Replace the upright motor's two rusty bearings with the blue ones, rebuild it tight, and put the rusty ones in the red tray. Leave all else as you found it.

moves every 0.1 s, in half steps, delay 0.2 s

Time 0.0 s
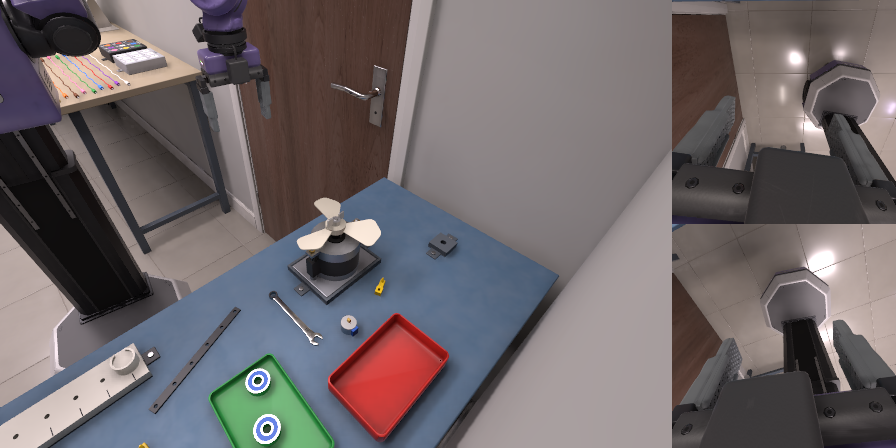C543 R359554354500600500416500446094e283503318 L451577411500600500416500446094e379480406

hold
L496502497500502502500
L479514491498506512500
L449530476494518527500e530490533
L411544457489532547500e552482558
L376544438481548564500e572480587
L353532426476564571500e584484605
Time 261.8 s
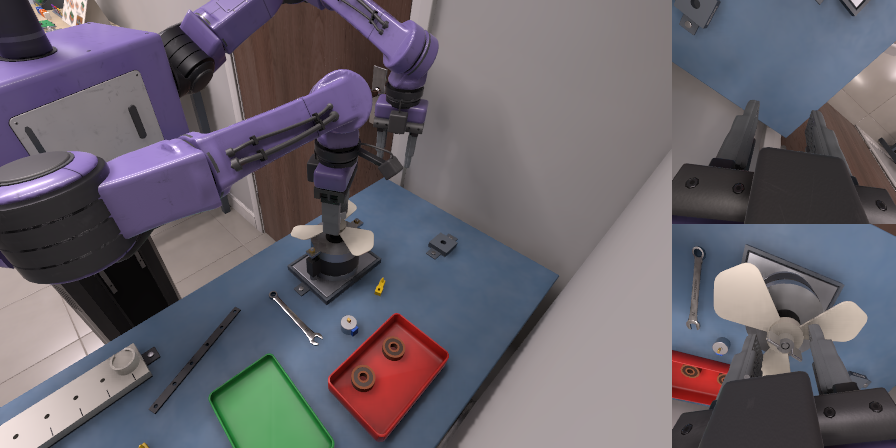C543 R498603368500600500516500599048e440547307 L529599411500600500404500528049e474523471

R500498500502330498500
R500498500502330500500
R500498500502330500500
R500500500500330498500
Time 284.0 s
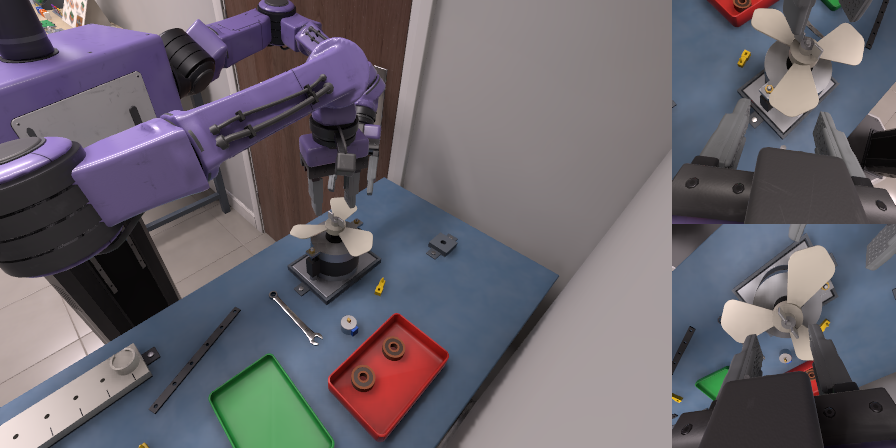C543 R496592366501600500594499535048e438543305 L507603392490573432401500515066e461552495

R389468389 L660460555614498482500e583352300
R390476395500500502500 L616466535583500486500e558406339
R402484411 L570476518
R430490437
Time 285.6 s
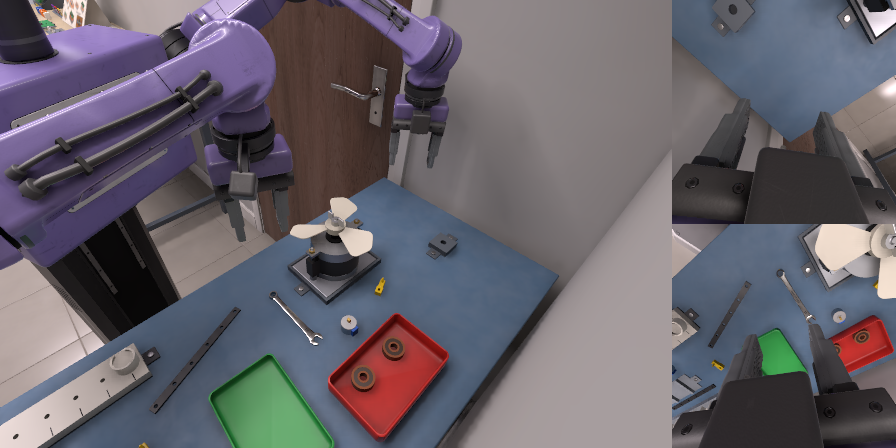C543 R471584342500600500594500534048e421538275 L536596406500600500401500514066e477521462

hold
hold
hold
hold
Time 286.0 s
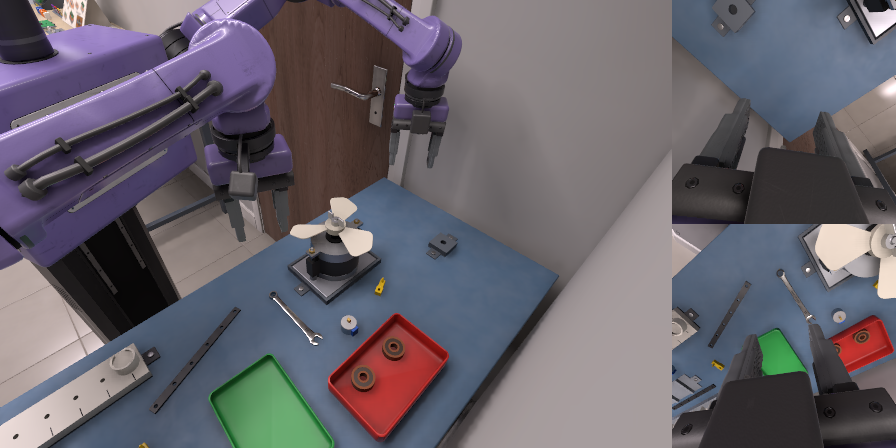C543 R471584342500600500594500534048e421538275 L536596406500600500401500514066e477521462

done
